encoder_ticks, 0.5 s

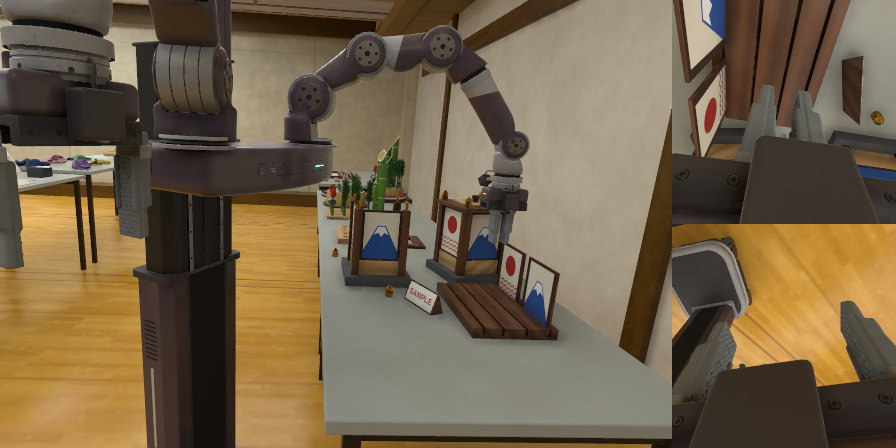R joints 60 28 0 118 0 34 -60, 238 -499 349, 0 0 -100, 0 -100 0, 94. L joints 21 52 18 74 0 35 -81, 503 356 211, 0 1 -100, -87 -49 -1, 18. Torso joints 872. Base. Camera 570 -701 443, -42 88 -22, 89 44 5
2734,2363,2052,3396,2048,2430,1362,94,2284,2636,2258,2894,2044,2448,1126,18,872,0,0,2048

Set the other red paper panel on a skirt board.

2726,2350,2054,3410,2045,2424,1372,94,2291,2645,2256,2885,2050,2451,1113,18,872,4,45,2048
